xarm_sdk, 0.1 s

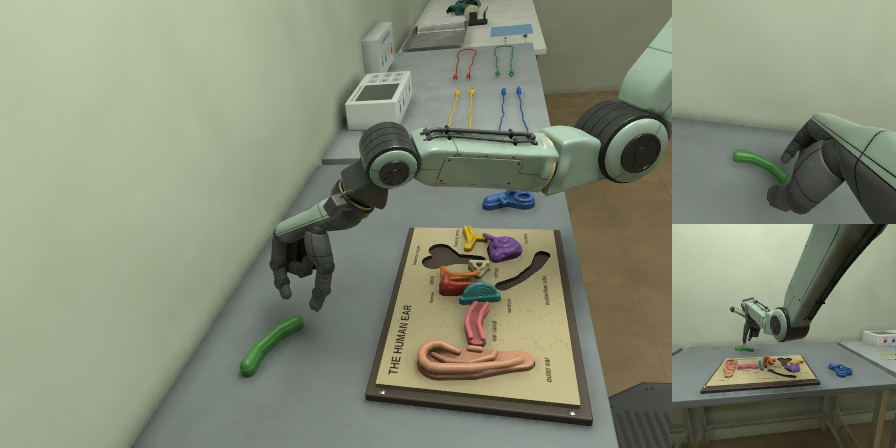R 784 242 91, 15 31 -94, 89 -45 0, 25, tips 19 25 149, 20 85 150, 8 53 90, -13 48 80. Camera 548 853 583, 22 -84 -50, -97 -17 -14
arm.set_servo_cartesian([784.4, 241.6, 91.0, -180.0, -20.1, 63.4])
arm.set_gripper_position(182)
arm.move_thumb(19.2, 24.8, 149.1)
arm.move_index(19.6, 84.5, 150.3)
arm.move_middle(8.2, 52.7, 89.8)
arm.move_ring(-13.4, 48.3, 79.8)

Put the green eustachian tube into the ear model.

arm.set_servo_cartesian([821.0, 254.6, 79.8, -180.8, -24.0, 59.5])
arm.set_gripper_position(149)
arm.move_thumb(19.3, 28.6, 149.0)
arm.move_index(20.1, 80.6, 149.8)
arm.move_middle(8.1, 52.7, 90.0)
arm.move_ring(-13.4, 48.4, 79.6)
